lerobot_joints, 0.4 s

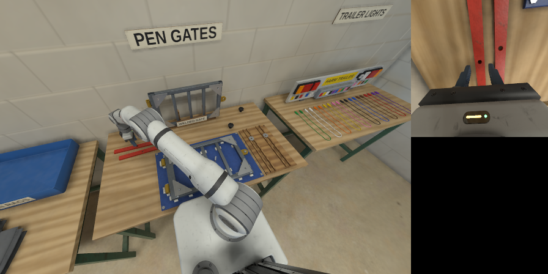R joints -34 69 51 0 60 123, 666 402 49, 0 0 -100, -100 0 0, 41. Torso joints 599. Base. Camera -4 126 776, 60 -20 -78, -31 -95 0
{"j1.pos": -33.5, "j2.pos": 69.4, "j3.pos": 50.8, "j4.pos": 0.0, "j5.pos": 59.7, "j6.pos": 123.2, "grip.pos": 37, "t1.pos": 598.5, "forward.pos": 0.0, "left.pos": 0.0, "turn_left.pos": 0.0}

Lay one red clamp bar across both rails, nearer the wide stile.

{"j1.pos": -33.6, "j2.pos": 73.3, "j3.pos": 49.3, "j4.pos": 0.0, "j5.pos": 57.3, "j6.pos": 123.3, "grip.pos": 37, "t1.pos": 598.6, "forward.pos": 0.1, "left.pos": 0.0, "turn_left.pos": 0.0}
